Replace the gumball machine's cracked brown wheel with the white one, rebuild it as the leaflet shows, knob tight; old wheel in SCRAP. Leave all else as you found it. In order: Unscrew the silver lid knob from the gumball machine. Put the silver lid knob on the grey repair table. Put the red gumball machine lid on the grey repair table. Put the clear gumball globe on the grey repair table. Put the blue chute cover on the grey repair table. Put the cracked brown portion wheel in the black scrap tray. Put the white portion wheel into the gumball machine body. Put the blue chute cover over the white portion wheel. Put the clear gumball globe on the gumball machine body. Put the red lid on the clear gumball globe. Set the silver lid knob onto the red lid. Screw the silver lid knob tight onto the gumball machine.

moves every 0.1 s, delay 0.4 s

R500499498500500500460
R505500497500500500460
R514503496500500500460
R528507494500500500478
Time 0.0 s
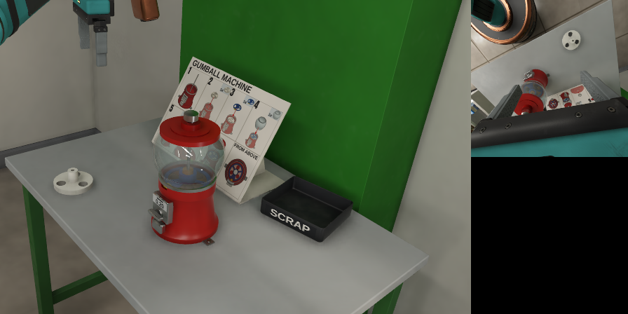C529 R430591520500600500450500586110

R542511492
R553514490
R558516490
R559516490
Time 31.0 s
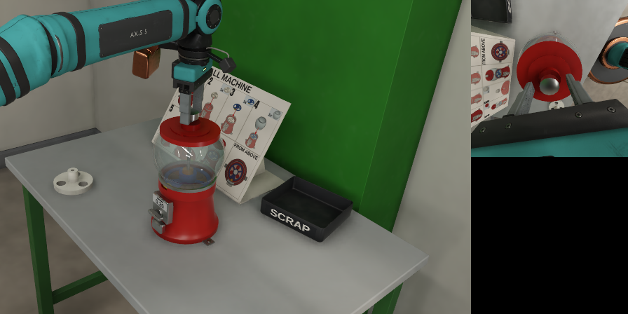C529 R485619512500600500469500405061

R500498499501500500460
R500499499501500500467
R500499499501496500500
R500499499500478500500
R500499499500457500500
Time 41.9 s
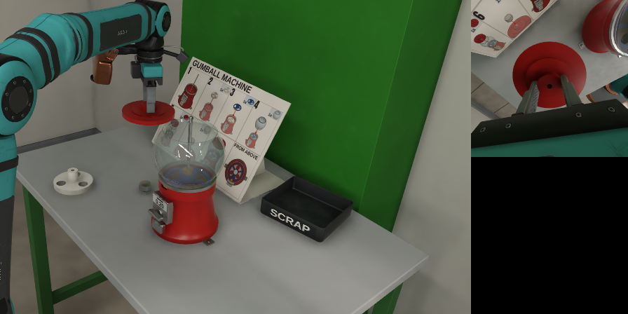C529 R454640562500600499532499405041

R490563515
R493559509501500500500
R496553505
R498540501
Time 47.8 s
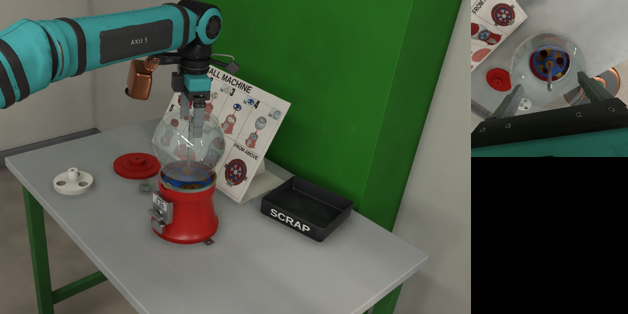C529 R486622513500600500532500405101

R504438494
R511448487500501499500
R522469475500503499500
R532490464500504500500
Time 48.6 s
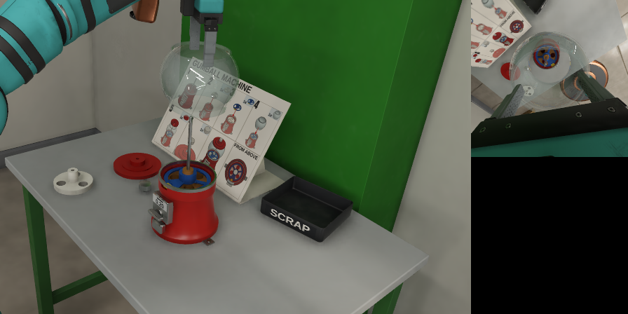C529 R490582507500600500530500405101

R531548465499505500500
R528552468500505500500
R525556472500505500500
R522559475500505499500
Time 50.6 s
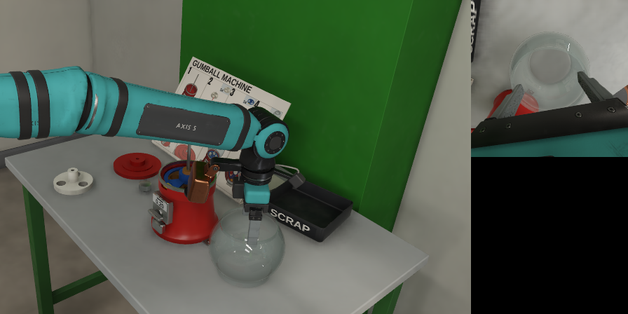C529 R522665474500600500506500400101

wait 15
R499501500500500500490
R499501500500500500490
R499500500500500500488
R499499499
hold
hold
R499495500
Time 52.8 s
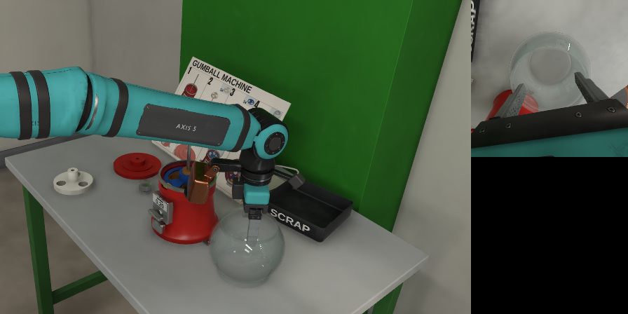C529 R522665475500600500506500400091

R499485500
R497474499
R491465499500499498500
R480462500500498495500
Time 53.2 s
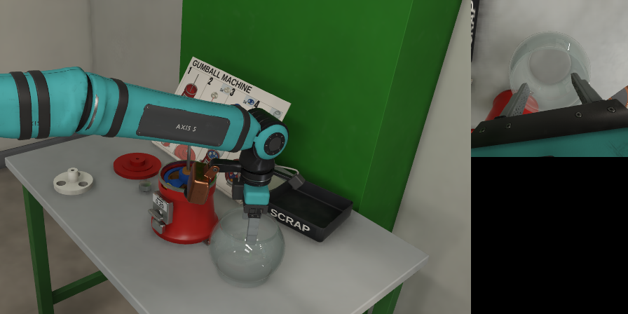C529 R522666474500600500506500400079

R464464502501495491500
R450468506501494487500
R442473512502492484500
R441477519502492483484
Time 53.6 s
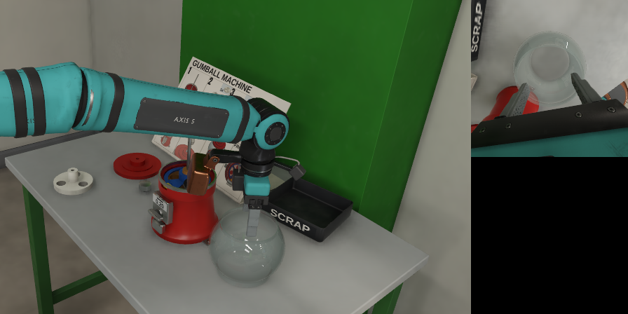C529 R521659474501600500507500400079

R443481526503491482500
R446483533504491482500
R450485541505491483500
R457488549505491484500
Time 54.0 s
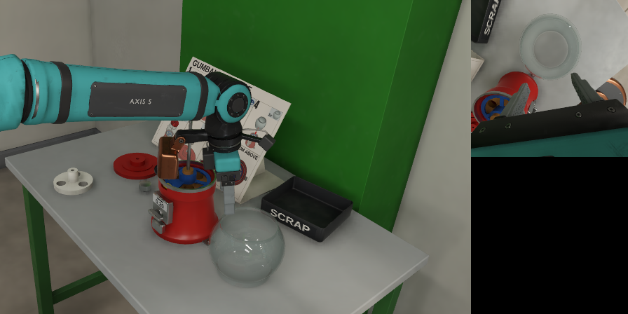C529 R506647476514599502513500401079

R466493557505492485500
R478501558505493486500
R494512549504495490500
R508524535503496494500
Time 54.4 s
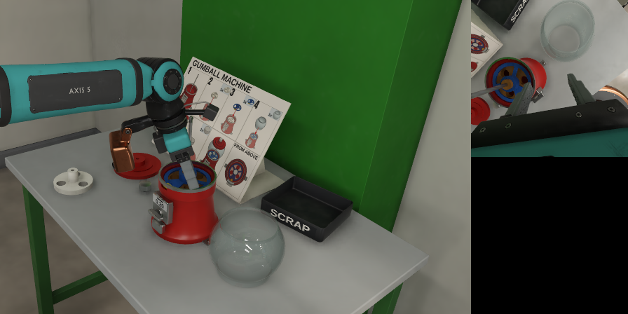C529 R487641487536593508523500403063

R520535522
R524539514
R521535508
R515524505500500500500
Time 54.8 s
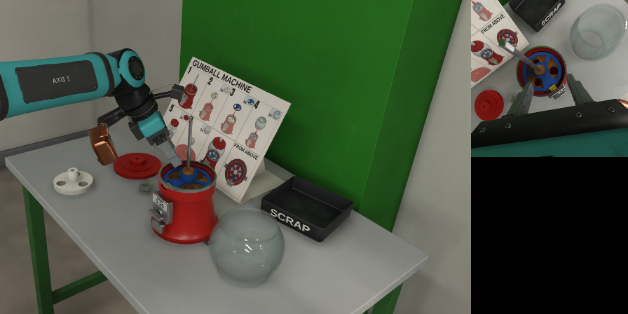C529 R478641506550585516531500405063

R508512501
hold
R500500499
hold
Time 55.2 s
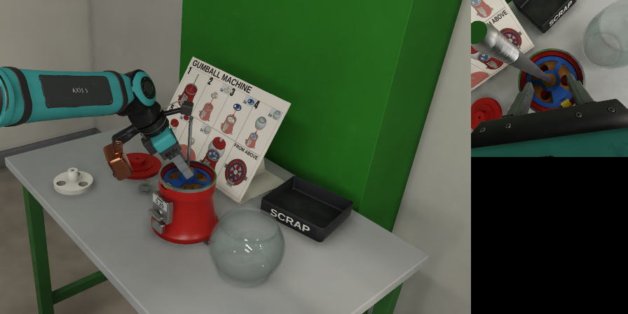C529 R485653512551584518533500406063

hold
hold
R499498499500500500460
R499498499500500500460
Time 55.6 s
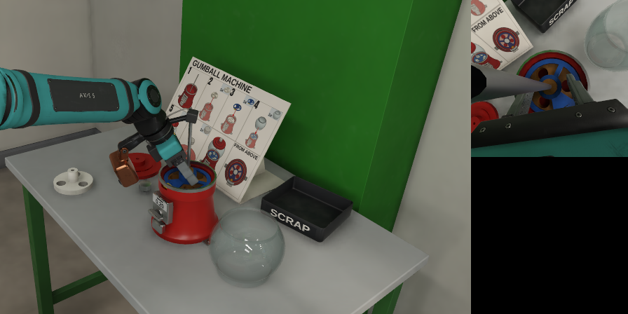C529 R487657513551584518533500406063

R499499499500500500460
R500499499500500500490
R500499499500500500490
R500491499500500500490
R499480499
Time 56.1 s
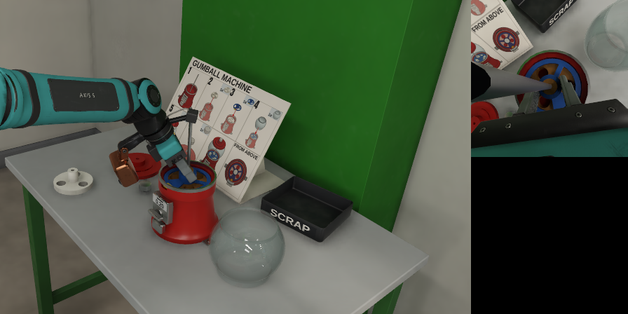C529 R487657513551584518533500406038

R499462499
R499447499
R500436499
R500433499
R500432499
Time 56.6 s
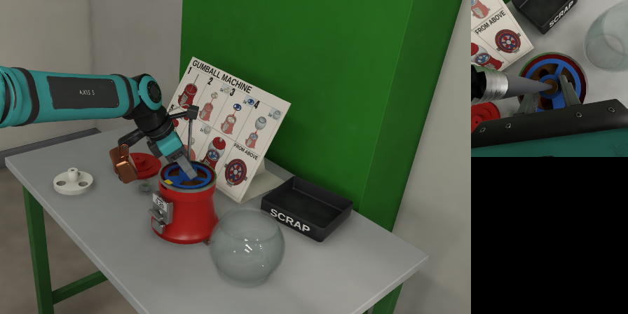C529 R487653513551584518533500406038

R500432499
R497434500
R493439500
R479455501
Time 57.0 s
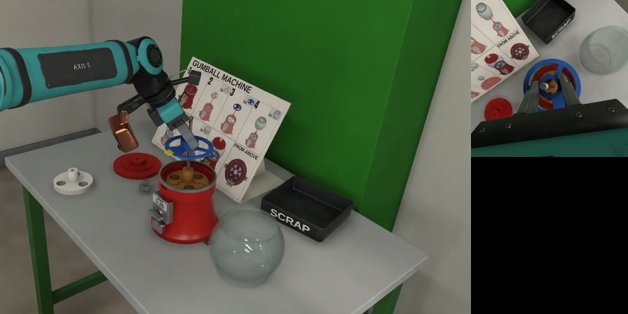C529 R487632513551584518533500406038

R464475502
R451500503
R445519504
R446534504
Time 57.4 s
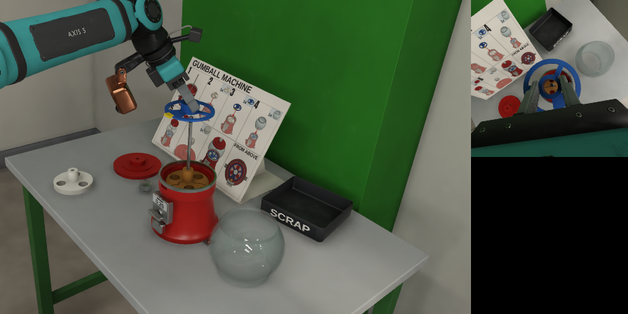C529 R486609513551584518533500406038

R449543504
R453549503
R458553503
R464557502
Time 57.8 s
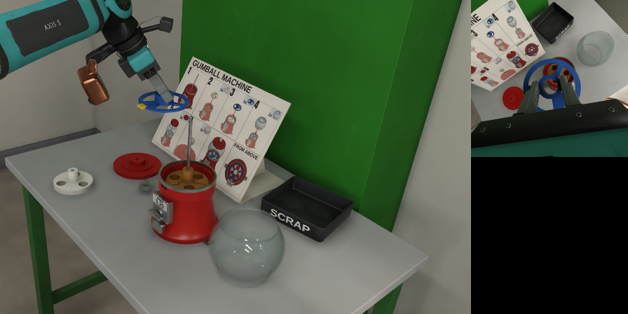C529 R469610514552584518533500406038

R469560502500500501500
R473563501
R477564501
R481565500
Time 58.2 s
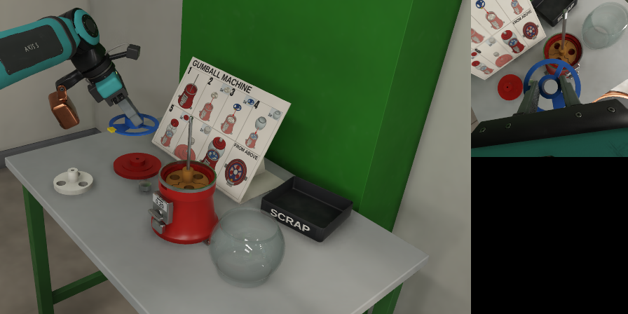C529 R454627516552583518533500405038

R485565500
R488565500
R491565500
R494561499
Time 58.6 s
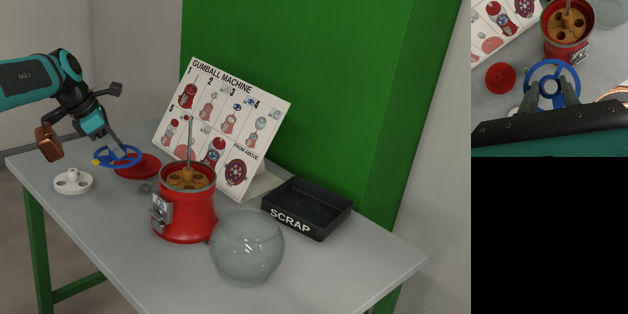C529 R444649516552584518532500405038

R496554499500500500500
R498543498
R499532499
R499518499
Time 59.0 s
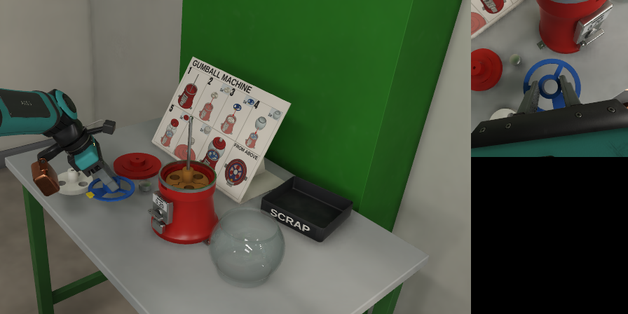C529 R441673517552584517532500405038

R499508499
hold
hold
R500500499500500500524
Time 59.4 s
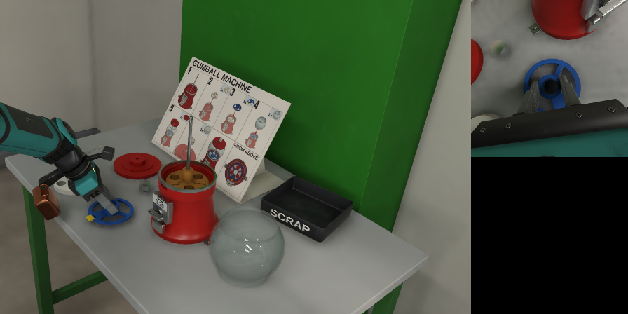C529 R440688517552584517532500405038

hold
hold
R500499499
R500498499
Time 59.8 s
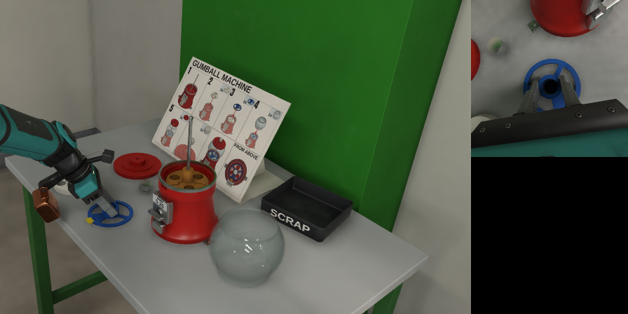C529 R440689517552584518532500405038

R500491499
R500480499
R504465497
R511452496
R519444493
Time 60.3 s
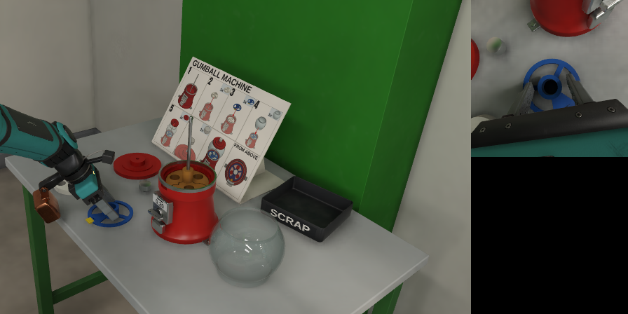C529 R440689517552584518532500405062

R526440491
R531442489
R535444488500500500488
R538447489
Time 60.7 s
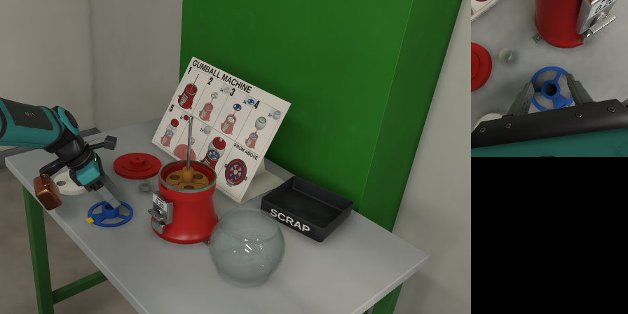C529 R442677516552584518533500405062

R541449489
R545455490
R549462491
R549482495
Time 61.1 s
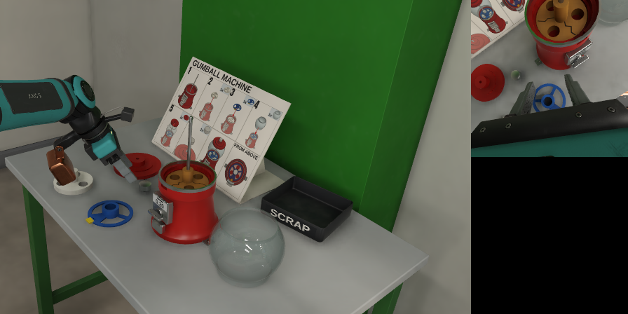C529 R453657513551584518533500406050

R546504500
R540525504
R534537507
R525536507
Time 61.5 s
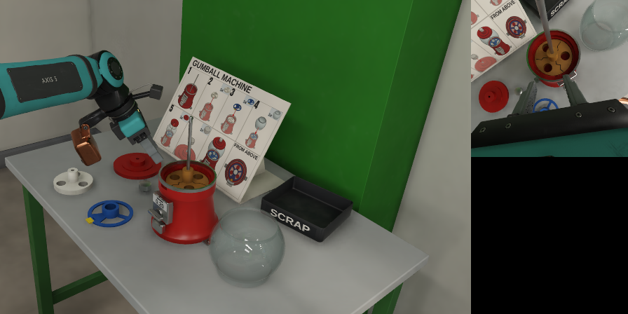C529 R470642510551584518533500406050

R517530506
R510517503
hold
hold
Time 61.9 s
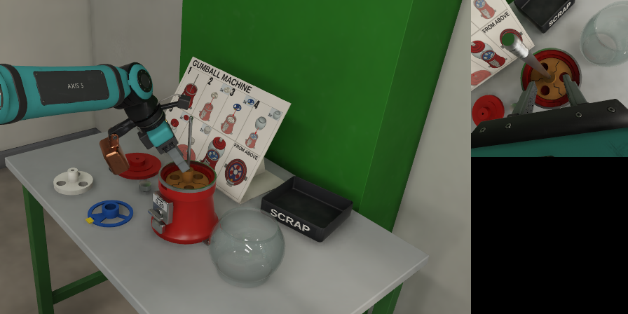C529 R484650512551584518533500406050

hold
R499499499500500500460
R499499499500500500460
R499499499500500500460
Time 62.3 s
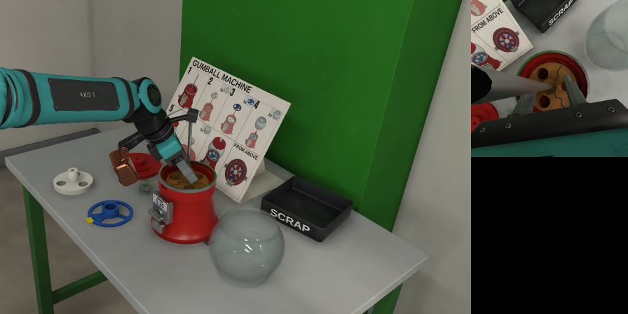C529 R487656513551584518533500406050

R500499499500500500490
R500499499500500500490
R500491499501500500490
R499480499
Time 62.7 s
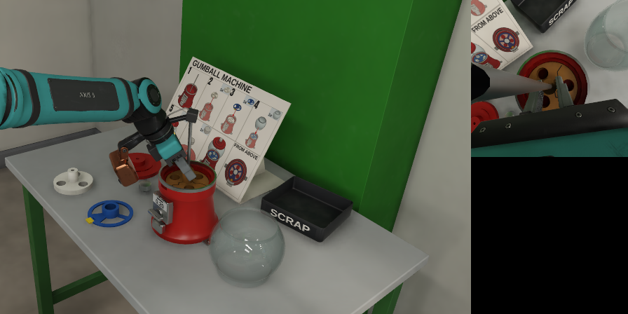C529 R487656513551584518533500406024

R499465499
R499453499
R500446499
R500443500500500499500
R500443499
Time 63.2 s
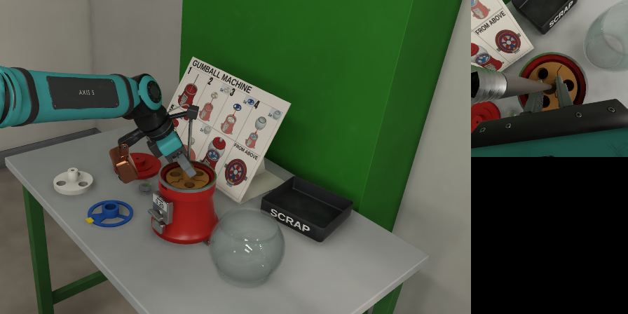C529 R487653513551584518533500406024

R499443499
R499443499
R499444499
R500447499
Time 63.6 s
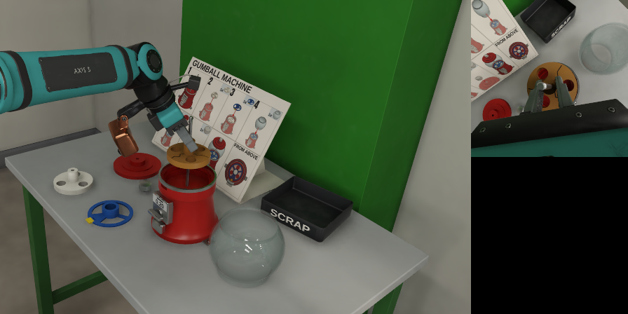C529 R487635513551584518533500406024

R500453499
R509465501500500500500
R522480504
R539494508500499500500
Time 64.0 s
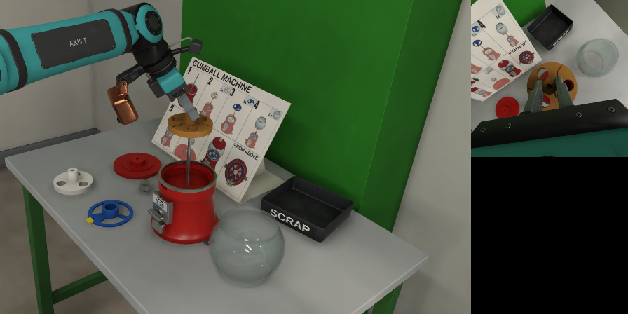C529 R487615513551584518533500406024

R553504511500498499500
R560510513500498499500
R563514513500498499500
R563517513500498499500
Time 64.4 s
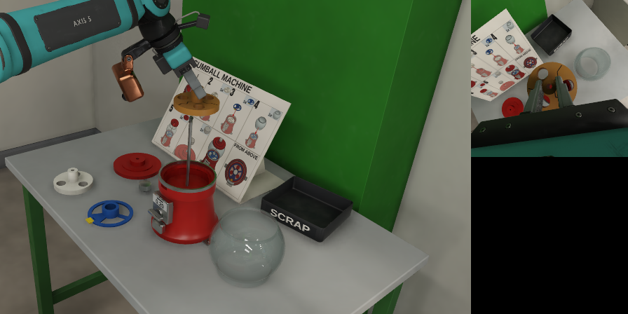C529 R491604514551584518533500406024

R563519513500497499500
R562522513500497499500
R561525513501497500500
R559529512501497500500
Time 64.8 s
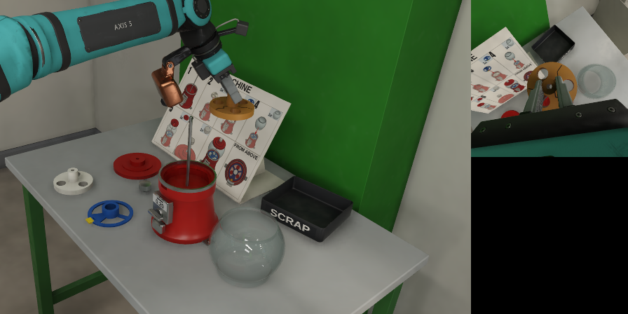C529 R512608519551584519536500407024

R557532512
R554537511500497499500
R550541511500497499500
R545547509500497499500
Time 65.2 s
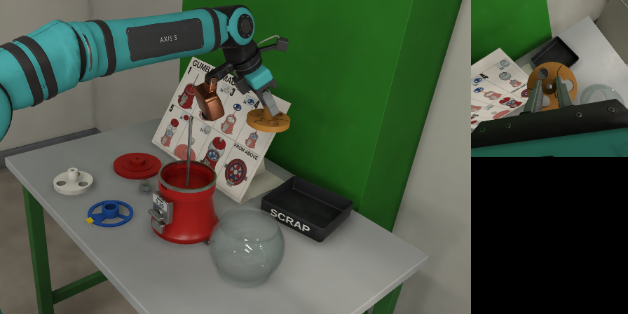C529 R534617524550584521539500408024

R539552508
R532557506500498500500
R525560505500497500500
R516561503
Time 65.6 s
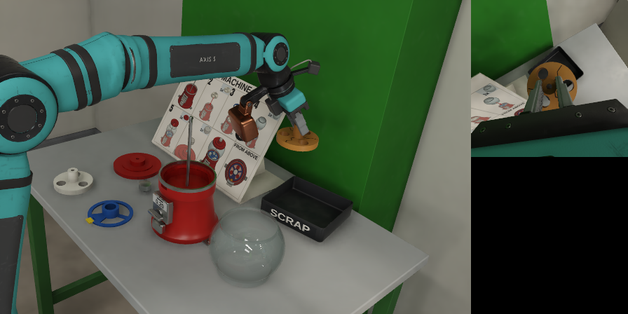C529 R553630529549584523542500409024

R509560501
R503549500
R500536499
R499521499
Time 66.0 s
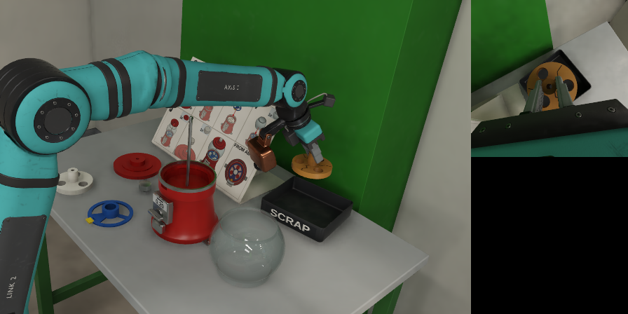C529 R565651532548584524545500411024

hold
hold
hold
R498508500
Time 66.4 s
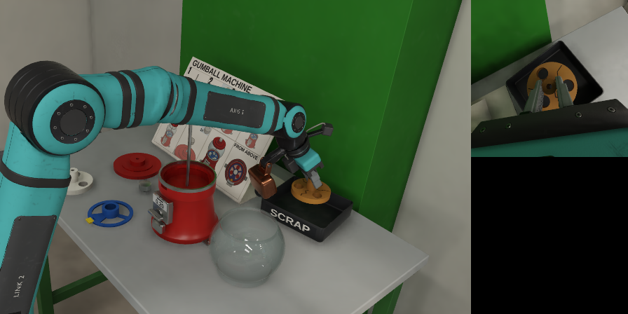C529 R566668532548584525545500411024

R496518500
R496528500
R497531499
R498527499500499500500
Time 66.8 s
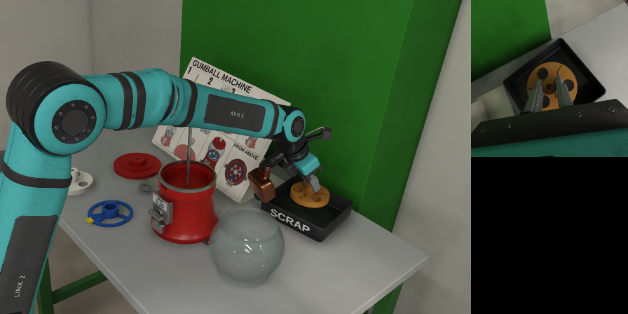C529 R566670532548584525546500411024

R499521499
R499511499
hold
R499500499
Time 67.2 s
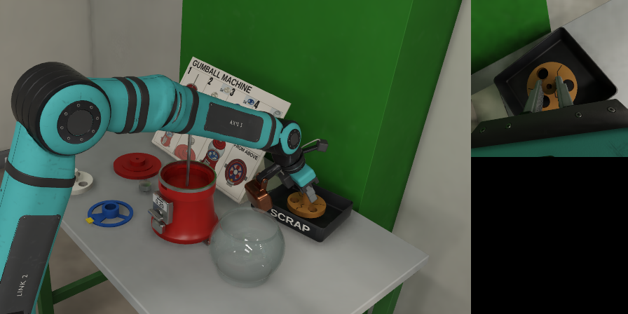C529 R565679532548584525546500411024

hold
hold
R500500499501500500527
hold
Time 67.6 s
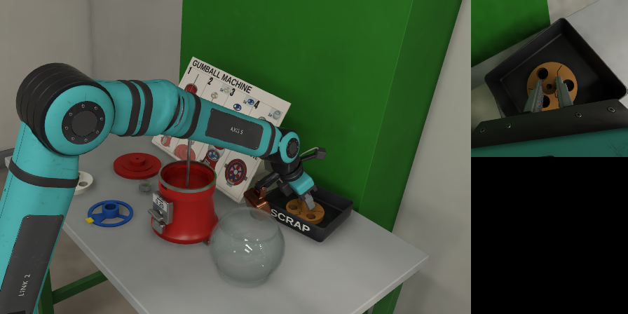C529 R565684532548584525546500411024

hold
hold
R499493499
R499483499
R499466499
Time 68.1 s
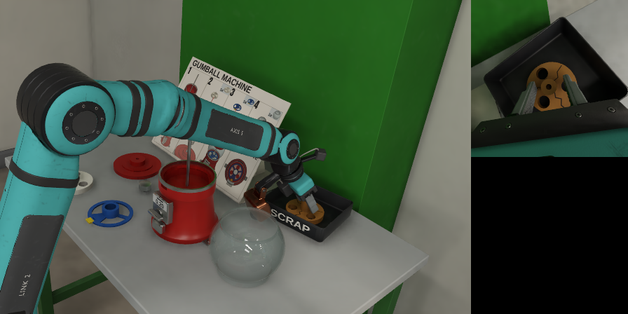C529 R565684532548584525546501411051

R499450499
R499439500
R499434500
R496433503500499500500
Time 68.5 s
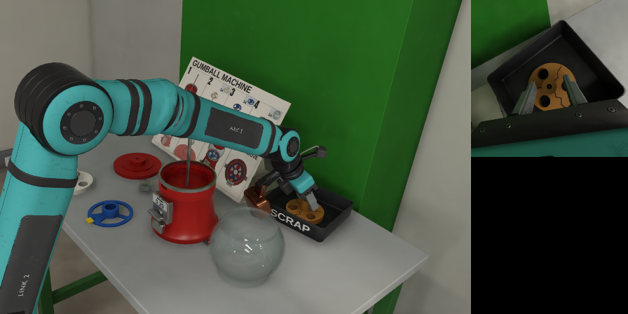C529 R565681532548584526546501411051

R491434508500497500500
R483437515500495499500
R474442522500494499500
R465451528500493499500
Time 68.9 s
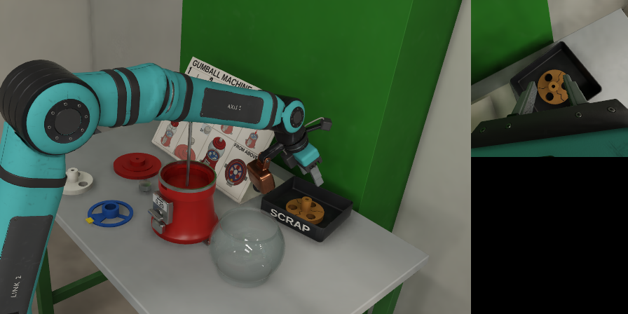C529 R565660532548584526546501411051

R457460532500492500500
R451470533500491500500
R446479533500491500500
R443487532501491500500
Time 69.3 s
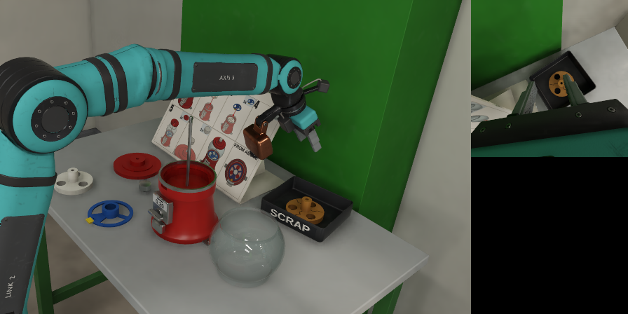C529 R558639538547584528551500414051

R440493531501491500500
R438499528501491500500
R436503525500491501500
R436507522500491501500
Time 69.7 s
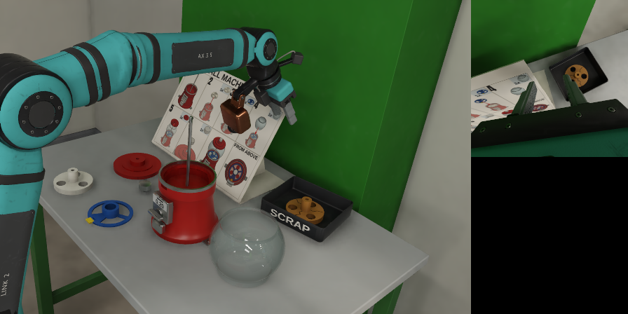C529 R541629550544584532560499420051

R436510519500491501500
R436512516500491500500
R435515513500491500500
R435516510500491500500
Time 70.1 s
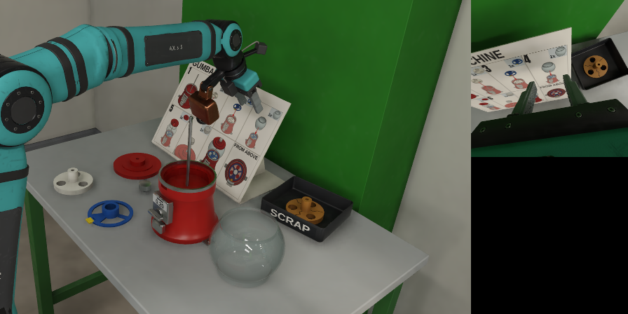C529 R519629560540584537568500427051

R435517507501491501500
R436519504501491501500
R436521501500491501500
R435522498500491501500
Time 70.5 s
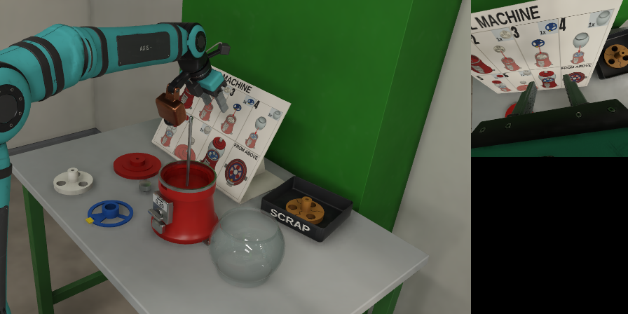C529 R497634565537584541575499434051

R436523496500491501500
R436523493500491500500
R437524491500491500500
R437524488500491501500
